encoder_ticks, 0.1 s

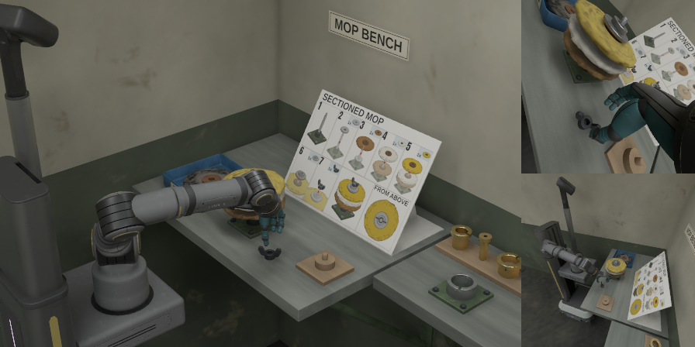R joints -59 -48 -79 113 -21 54 -47, 382 -172 66, 0 0 -100, 86 51 0, 48, tips 13 9 105, 18 69 105, 3 70 106. Torso joints 410. Base. Camera -678 -1549 1180, 53 70 -48, 79 -61 -2
1378,1505,1155,3339,1812,2664,1516,48,13,9,105,18,69,105,3,70,106,410,0,0,2048

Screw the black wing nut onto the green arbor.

1373,1496,1130,3360,1797,2636,1509,48,13,9,105,18,69,105,3,70,106,410,0,0,2048
